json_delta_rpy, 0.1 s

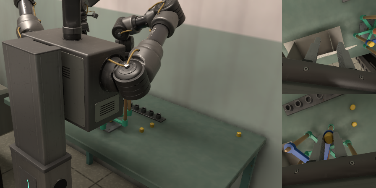R 433 47 221, 22 -1 -97, -9 -100 -1, 20. L 439 371 349, 15 -9 -98, -50 -87 0, 38. Base. Camera -628 -824 766, 73 55 -40, 62 -78 6

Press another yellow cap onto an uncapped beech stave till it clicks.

{"right": {"position": {"x": 0.3, "y": -0.1, "z": -1.3}, "grip": 0.00}}
